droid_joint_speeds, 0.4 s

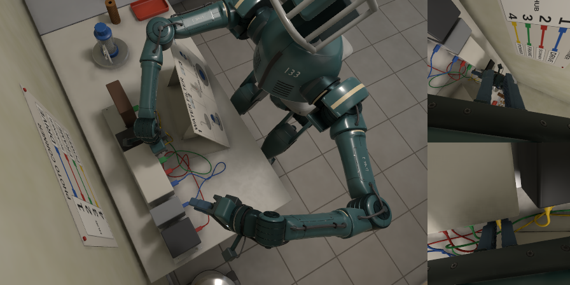R joints 92 16 -110 68 -75 76 -124, 526 -84 59, -12 2 -99, -13 -99 -1, 10. L joints 97 59 -79 90 122 -57 -127, 567 206 351, 43 -72 -55, 21 -52 83, 19. Torso joints 348. Base. Camera 643 289 1134, -26 -23 -94, -80 59 7

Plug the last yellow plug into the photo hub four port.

[-0.03, -0.06, 0.01, -0.16, 0.01, 0.04, -0.10, 1.00, 0.00, -0.01, 0.00, -0.01, 0.00, 0.00, -0.01, 0.83, 0.000, 0.000, 0.000, 0.000]
